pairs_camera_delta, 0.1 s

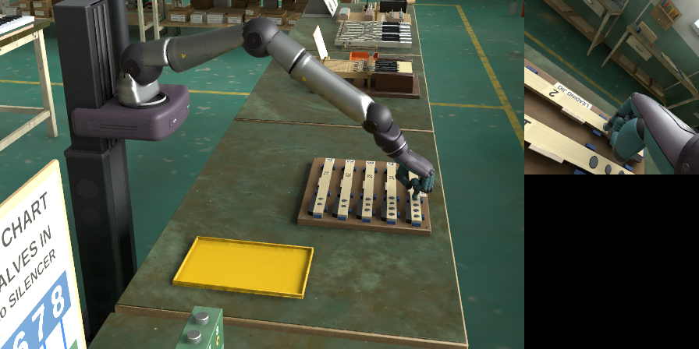R 394 54 1669, 0 91 42, 98 7 -17, 0, tips 21 44 80, 18 46 124, 6 43 75, -10 40 66, -22 39 59. Base. Camera 1621, 0 -91 -42

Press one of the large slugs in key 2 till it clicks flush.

position x=-12 y=+28 z=+18 rotation rx=+0.1 ry=+0.0 rz=+0.1 thumb thumb_x=+1 thumb_y=+0 thumb_z=+0 index index_x=+0 index_y=+1 index_z=+0 middle middle_x=+0 middle_y=+0 middle_z=+0 ring ring_x=+0 ring_y=+0 ring_z=+0 little little_x=+0 little_y=+0 little_z=+0 | base forward=+0 left=+0 turn_left=+0.0
